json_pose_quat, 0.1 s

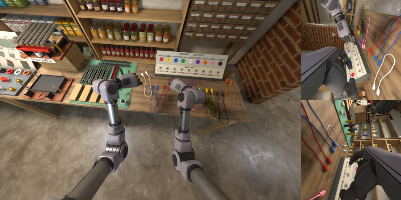R 637 -180 957, 70 -25 -67, 41 91 8, 46, tips 15 5 123, 24 89 124, 5 44 74, -11 40 66, -27 38 60. L 624 99 1021, 74 -10 -67, 1 99 -14, 12, tips 16 -27 109, 23 -66 109, 5 -43 75, -11 -40 66, -27 -38 60. Base. Head 0 63. Camera 223 0 1538, 45 0 -89, 0 -100 0
{"right": {"position": [0.637, -0.180, 0.957], "rotation": [0.403, 0.206, 0.890, -0.049], "gripper": 0.046, "thumb": [0.015, 0.005, 0.123], "index": [0.024, 0.089, 0.124], "middle": [0.005, 0.044, 0.074], "ring": [-0.011, 0.040, 0.066], "little": [-0.027, 0.038, 0.060]}, "left": {"position": [0.624, 0.099, 1.021], "rotation": [0.403, -0.025, 0.912, -0.066], "gripper": 0.012, "thumb": [0.016, -0.027, 0.109], "index": [0.023, -0.066, 0.109], "middle": [0.005, -0.043, 0.075], "ring": [-0.011, -0.040, 0.066], "little": [-0.027, -0.038, 0.060]}, "base": [0.000, 0.000, 0.000], "head": [-0.001, 1.099]}

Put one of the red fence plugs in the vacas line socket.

{"right": {"position": [0.653, -0.176, 0.912], "rotation": [0.404, 0.206, 0.890, -0.049], "thumb": [0.015, 0.005, 0.124], "index": [0.025, 0.088, 0.124], "middle": [0.005, 0.044, 0.075], "ring": [-0.011, 0.040, 0.067]}, "left": {"index": [0.022, -0.066, 0.110], "ring": [-0.011, -0.040, 0.065], "little": [-0.027, -0.038, 0.059]}}
